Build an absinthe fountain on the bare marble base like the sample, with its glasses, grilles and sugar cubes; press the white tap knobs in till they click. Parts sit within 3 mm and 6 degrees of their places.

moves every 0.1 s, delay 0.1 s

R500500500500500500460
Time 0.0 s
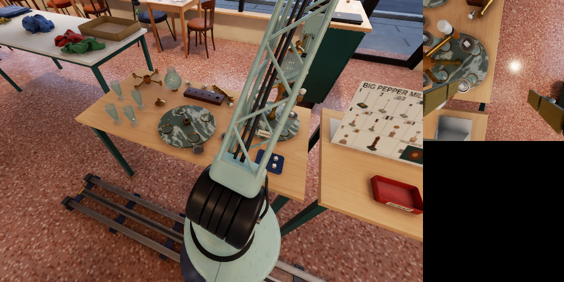C551 R615618476500600500538500593176e563482384

R495502504499500500460
R487506511498501500460
R476511521496503500460
R465516529493504500460
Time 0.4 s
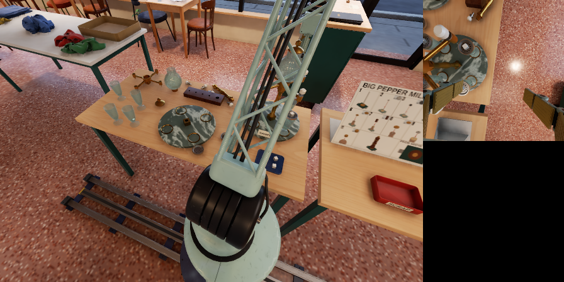C551 R611620479500600498539502592152e562483386

R456519534491505499460
R451522533489506497460
R449522530488507495460
R448522527487508494460
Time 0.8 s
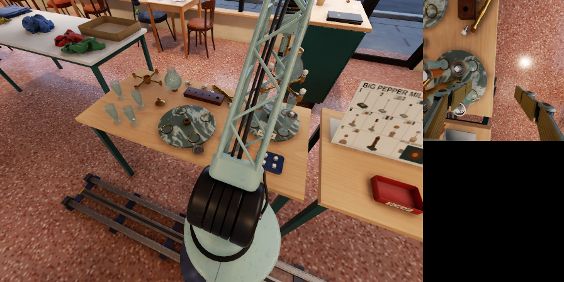C551 R593627492502599485546513588111e555495401

R448522523487508493460
R447522519488508491460
R446522515488508489461
R445522511489508487500
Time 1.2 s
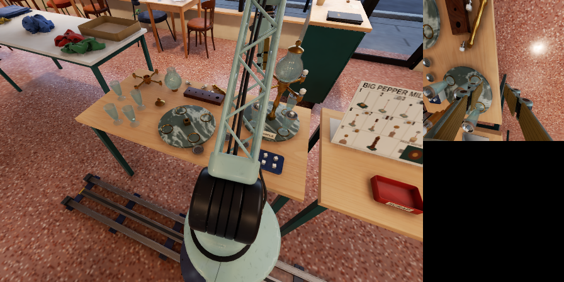C551 R572636501510594467558522578054e541513419

R445522508490508485500
R445520503491508484500
R445521500492507484500
R445521497493506484500
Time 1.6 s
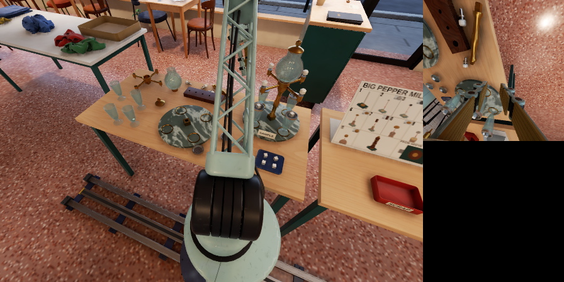C551 R550644504524585453571518568036e523530432

R445520494495505484500
R446519492496505485500
R453516490498504488500
R462514491498503492500
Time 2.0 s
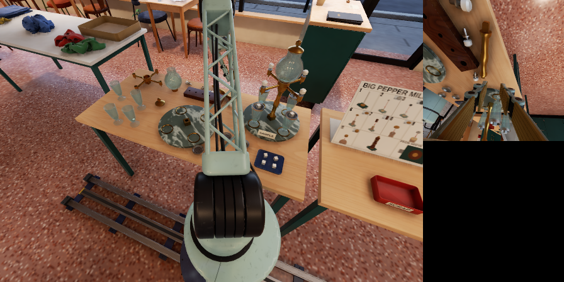C551 R528652501538575446578505562036e503542438

R473509492499502495500
R482507495499501497500
R490503496500501499500
hold
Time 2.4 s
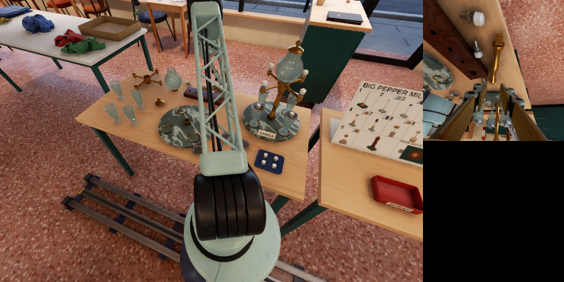C551 R517656498543571444580499561036e492547439

hold
hold
R500501500500500501500
R499504501503500503500
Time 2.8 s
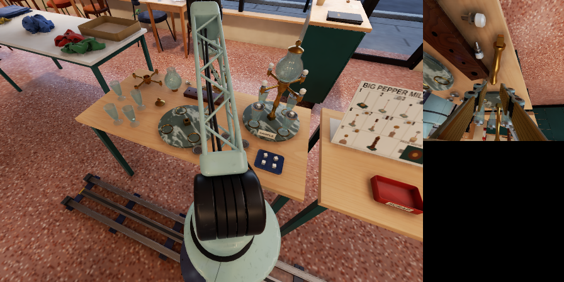C551 R517656498542571444580500560036e492546438

R499507501507500506500
R499507501510500508500
R499507502512500509500
R499511502510500508500
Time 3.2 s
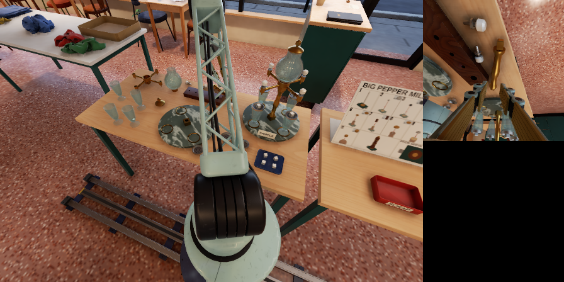C551 R516659498537579451580500560036e494540436

R499515501507500506500
R499522501504500504500
R500524500
R500523500
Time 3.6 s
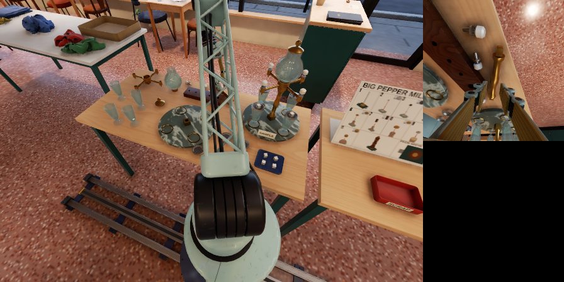C551 R516666499531585458580501560036e497533434

R500518501
R500512501
R500509500
R500506500
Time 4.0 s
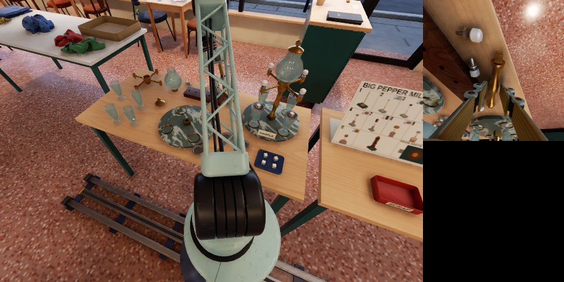C551 R516673499531585458580501560036e497537435

hold
hold
R500500500500500500478
hold
hold
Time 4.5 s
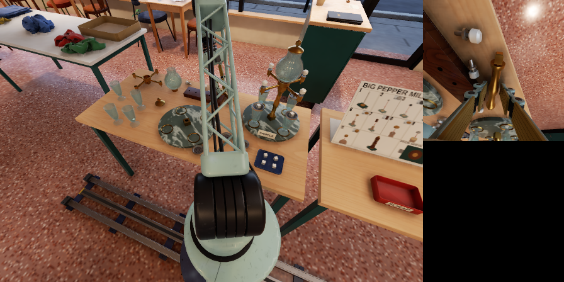C551 R516674499531585458580501560036e497538436

hold
hold
hold
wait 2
R500489500
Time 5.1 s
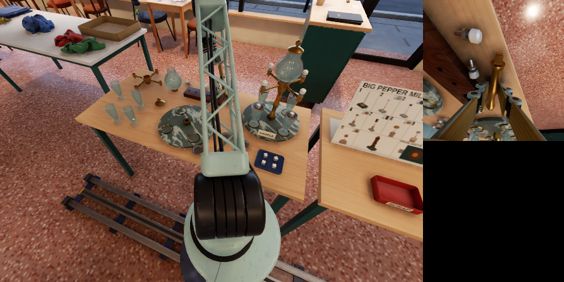C551 R516674499531585458580501560027e497538436

R500478499
R499467498500499501500
R497465496499498503500
R491467488495496508500
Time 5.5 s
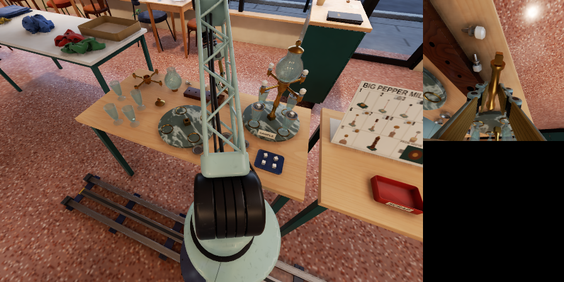C551 R516665498531586459579501561027e497532433

R486472478491493513500
R482477471489490518500
R480479468489489522500
R479481467489489526500
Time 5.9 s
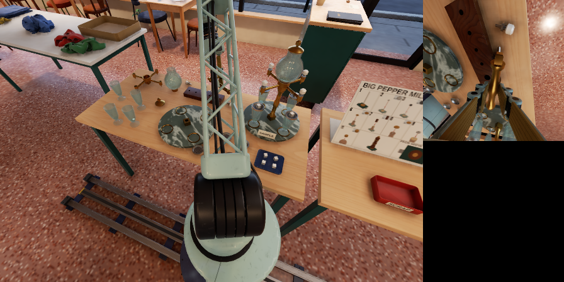C551 R510654489519586453569522569027e499522429

R479482468490489528500
R480484469492489529500
R481485469493489529500
R481486469496489530500
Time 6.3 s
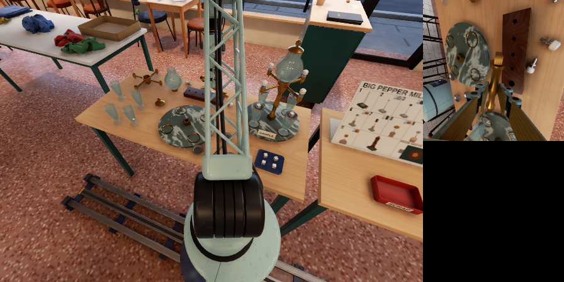C551 R502648476496584445542551575027e505514424

R480487470498489531500
R480487470501490531500
R480489470502492531500
R480489468505493530500
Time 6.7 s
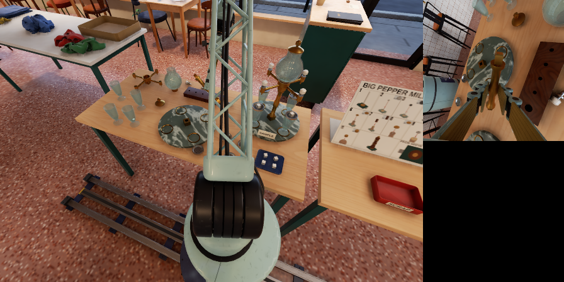C551 R493643464471577443506561579027e513507419

R480491468507493530500
R479491467510494529500
R479493467511495527500
R478493464513497525500
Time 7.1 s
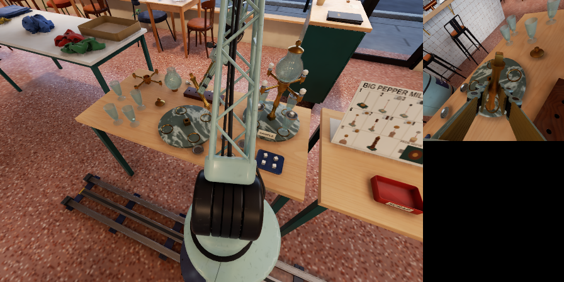C551 R485640450447567448475547585027e520499413

R477494463515497523500
R476494462515498521500
R477495463514499517500
R480498467511499513500
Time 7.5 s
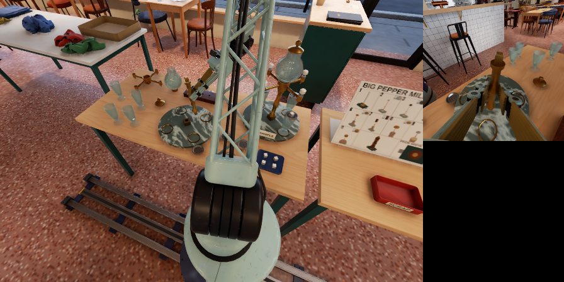C551 R475638435429557460463517591027e525491406

R484501473509499509500
R490505483505499506500
R495506491503499504500
R499505497
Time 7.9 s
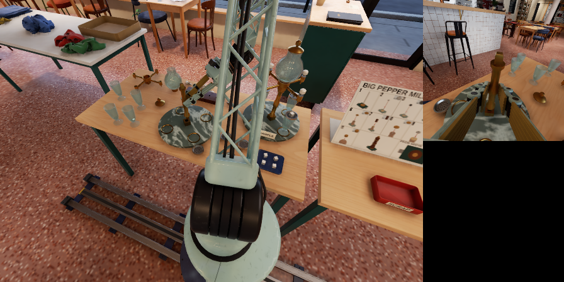C551 R469638426422553467462501592027e527487402

hold
hold
hold
R500501500
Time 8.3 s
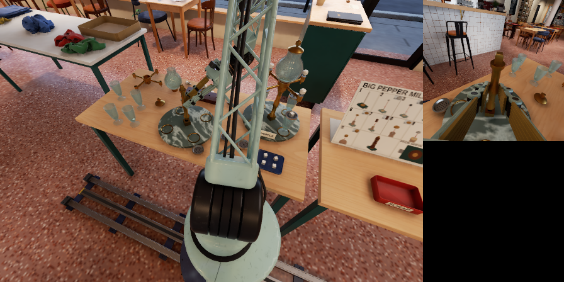C551 R469639425422552466461501592027e527489403

R499503500
R499504500
R500505500
R500505500500501500500
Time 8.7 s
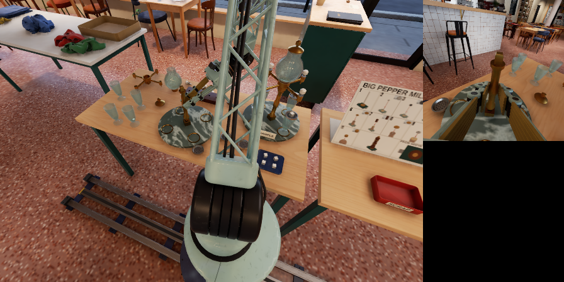C551 R469641425422552466461501592027e527489404

R500505500
R500505500
R501506500
R500505500
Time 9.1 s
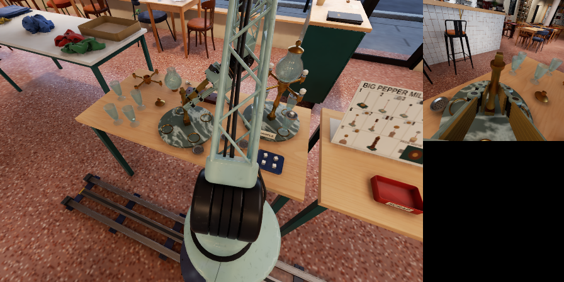C551 R469643425421552467462501592027e527491405

R500505500
R500505500
R500505500
R500505500
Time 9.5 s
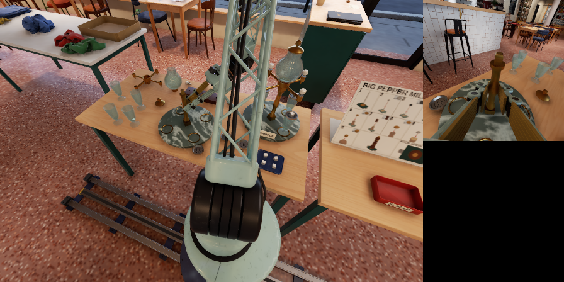C551 R468646425421552467462501592027e527493407

R501505500
R501503500
hold
R500499500
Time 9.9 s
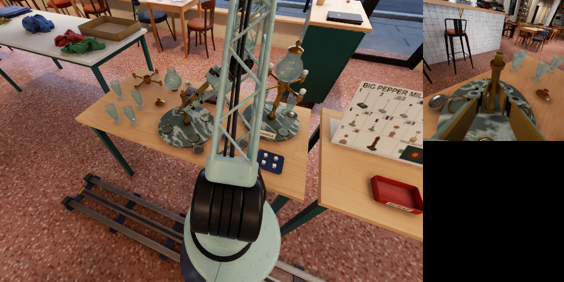C551 R469647425421552467462500592027e528494408

hold
hold
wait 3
R500500500500500500521
hold
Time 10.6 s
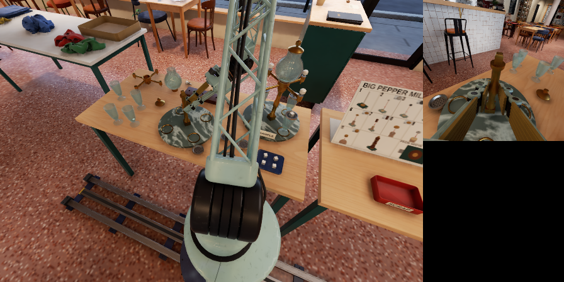C551 R468647425421552467462501592027e528494408

hold
hold
hold
hold
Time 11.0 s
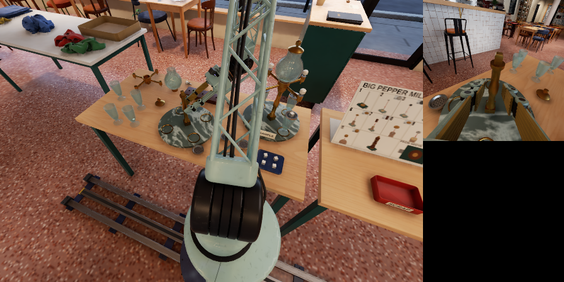C551 R468647425422553467462501592048e528494408

hold
hold
hold
hold
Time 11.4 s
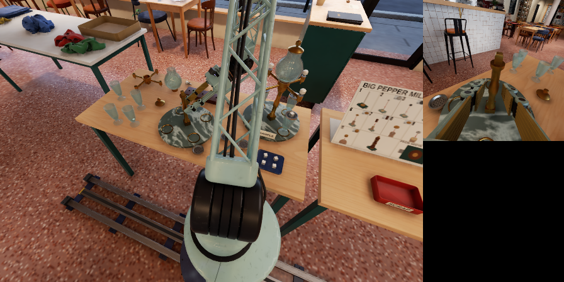C551 R468647425421552467462501592048e528494408

hold
hold
hold
hold
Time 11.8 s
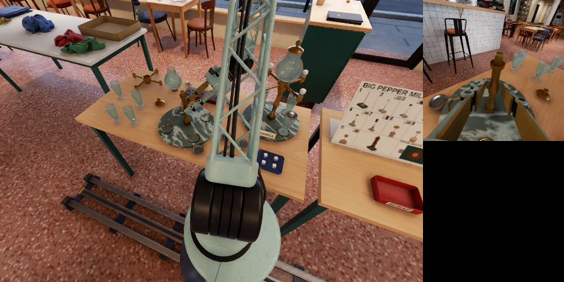C551 R468647425422552467462501592048e528494408

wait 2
R500490500
R500478500
R500462500
R500452501
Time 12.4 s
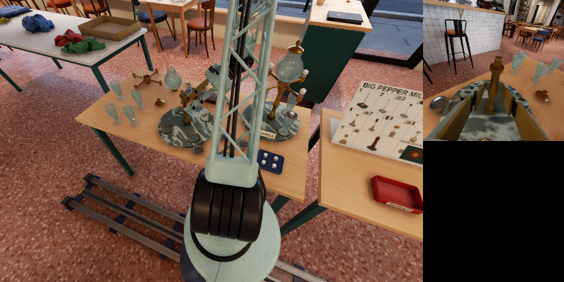C551 R468643425421552467462501592048e527491406

R499446500
R497449499
R486460495498498499500
R475472492497496497530
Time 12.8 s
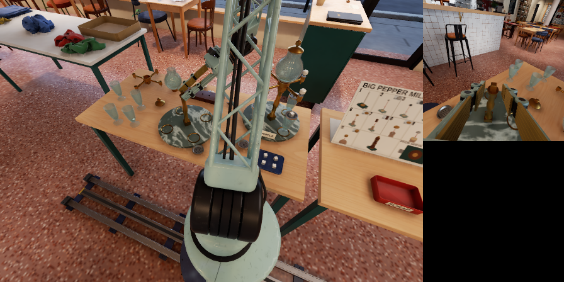C551 R468623425422554468462500593048e525477392

R462485489495494491500
R456495487494492486500
R454502487494492482500
R457506489496492480500
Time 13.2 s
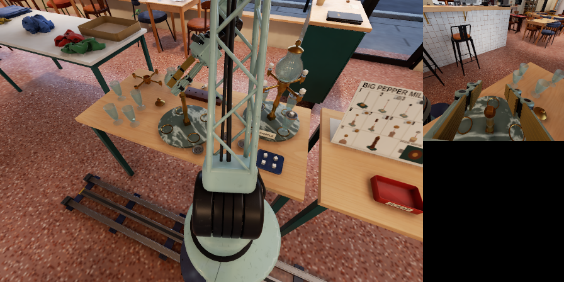C551 R455615421432561459456511589072e511469384

R460508491499493480500
R460510494502494480500
R461511497504496479500
R460512500507497479500
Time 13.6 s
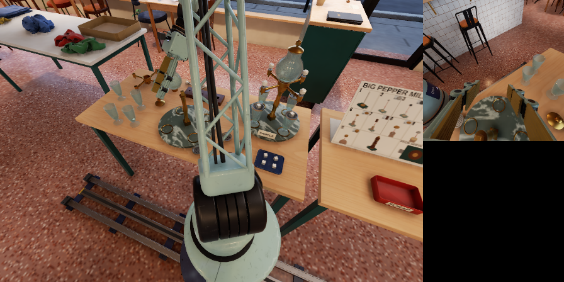C551 R438618417457576451452527584078e489468380

R459514503510497480500
R459515505513498482500
R457516507516499484500
R455518508519500487500
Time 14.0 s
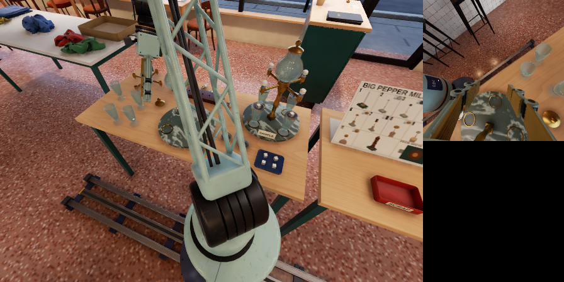C551 R421624418484590459457531585078e470468374

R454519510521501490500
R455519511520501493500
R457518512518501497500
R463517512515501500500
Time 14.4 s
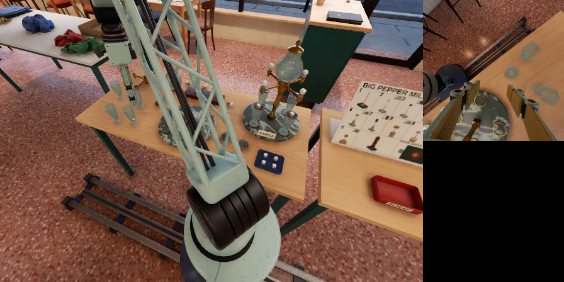C551 R403631422500598483461516591078e452468365

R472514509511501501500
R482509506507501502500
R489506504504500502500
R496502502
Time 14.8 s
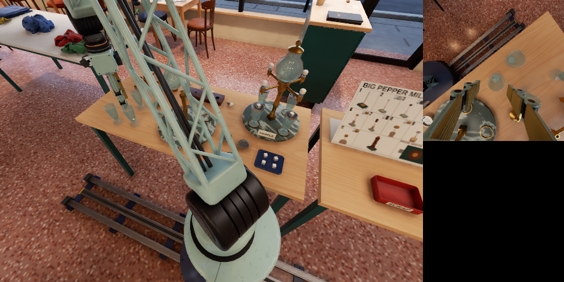C551 R390637426502600497462503593078e444471362

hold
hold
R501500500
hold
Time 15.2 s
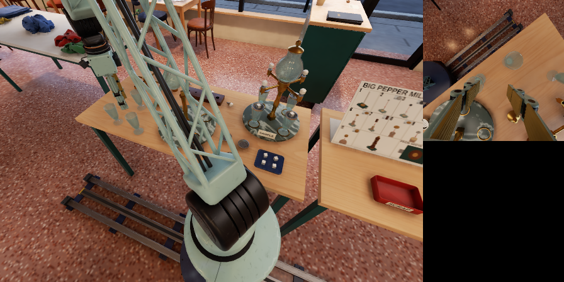C551 R389638426500600499462501593078e443471362

hold
R506500492
R512500482501500500500
R519499470
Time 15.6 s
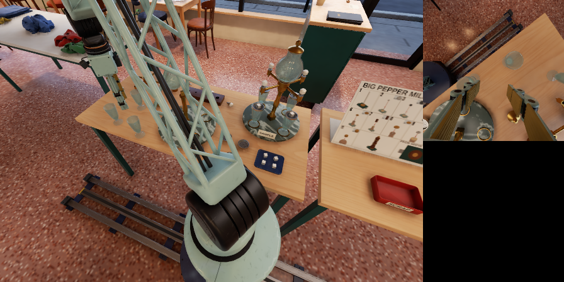C551 R390638425500600499462501593078e444470362

R522499464
R522500465
R519500471
R513500480
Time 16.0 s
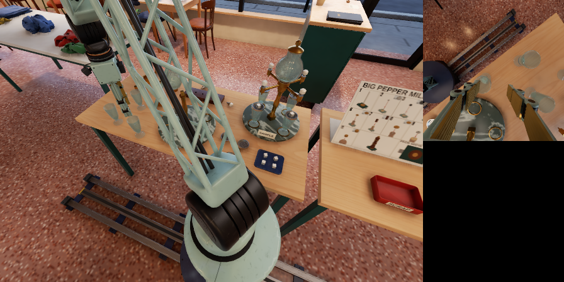C551 R398638412499600501462499593078e449463354

R508500488
R503500494
hold
R500500500
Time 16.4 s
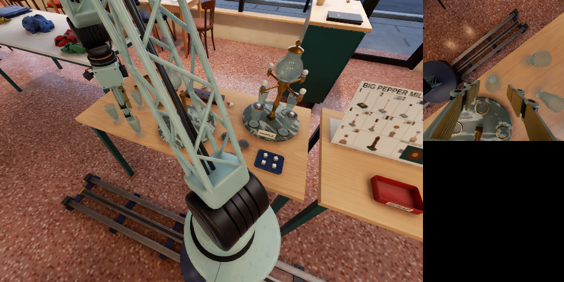C551 R402638406500600501462499593078e451461350

hold
hold
hold
R500508500
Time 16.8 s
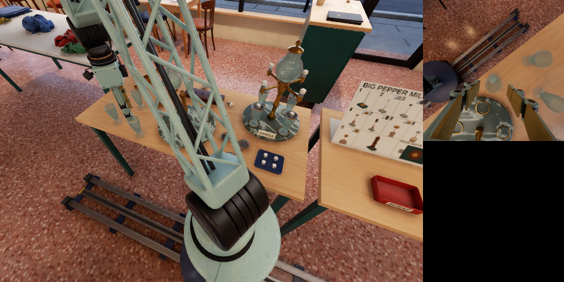C551 R402638406500600500462500593078e451461351

R499517501
R499525501
R500526500
R500522500
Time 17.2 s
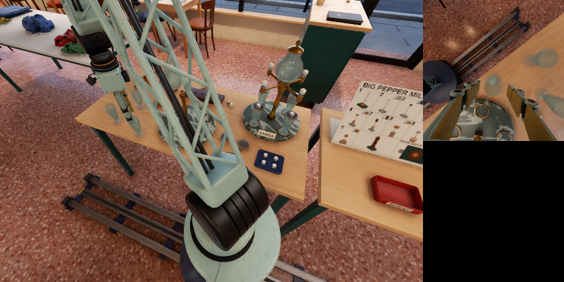C551 R402645407500600500462500593078e448464354

R500516500
R500511500
R500508500
hold
